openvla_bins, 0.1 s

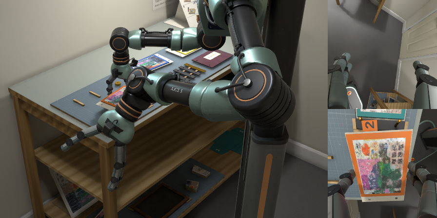R -153 -44 1826, 0 85 53, 82 30 -49, 106, tips 0 -65 146, 12 59 147, -12 59 147. L -174 132 1153, -57 80 16, -79 -59 18, 126, tips 0 75 145, 12 -74 147, -12 -74 147. Base. Camera 1008, 1 -85 -53

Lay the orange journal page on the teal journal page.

140 119 141 128 130 129 185 128 128 128 128 128 128 128 128 128 128 128 128 128 128 128 255 128 128 128 128 128 128 128 128 128 128 128 128
